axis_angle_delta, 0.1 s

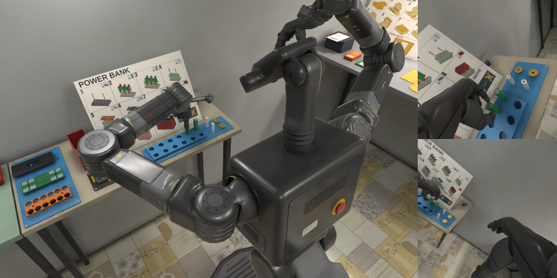R 360 -300 339, 0 0 -100, 100 0 0, 96, tips 15 -12 123, 21 106 124, 4 106 125, -13 107 122, -28 104 102. L 541 17 67, 0 0 -100, -87 50 0, 13, tips 15 -27 124, 15 -67 125, 7 -43 74, -10 -41 66, -21 -39 60. Base. Camera -220 412 761, 62 -40 -67, -56 -83 -2

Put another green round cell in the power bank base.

right position: 0.0 0.0 0.0
left position: 0.0 0.0 0.0; gripper: 0.6; thumb: 0.0 -0.5 0.0; index: 0.0 0.5 0.0; middle: 0.0 0.0 0.0; little: 0.0 0.0 0.0
base: 0.0 0.0 0.0
